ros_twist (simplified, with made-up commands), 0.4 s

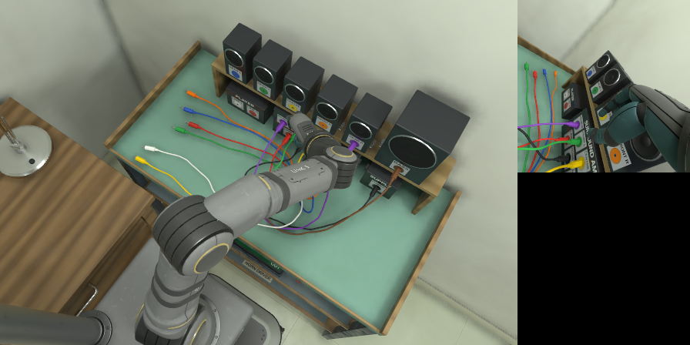R 527 34 210, 20 24 -95, 56 77 31, 13, tips 13 21 104, 13 58 105, 6 36 62. Base. Camera 111 -148 1062, 32 21 -92, 56 -83 0

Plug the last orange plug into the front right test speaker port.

twist: {linear: {x: -0.008, y: 0.236, z: -0.014}, angular: {x: 0.34, y: 0.37, z: -0.36}}
gripper: {position: 0.013}
thumb: {thumb_x: 0.000, thumb_y: 0.000, thumb_z: 0.000}
index: {index_x: 0.000, index_y: 0.000, index_z: 0.000}
middle: {middle_x: 0.000, middle_y: 0.000, middle_z: 0.000}
cmd_vel: {linear: {x: 0.000, y: 0.000}, angular: {z: 0.000}}
